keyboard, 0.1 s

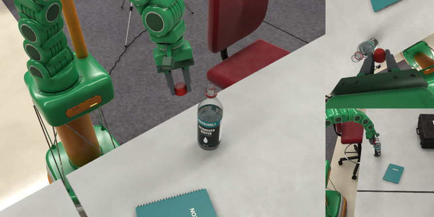R 7 564 666, 14 99 -10, -99 13 -11, 34. Camera 1645, -5 69 72, 100 7 0

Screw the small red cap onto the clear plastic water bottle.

> d15 r8 w6 k2 q9 x33
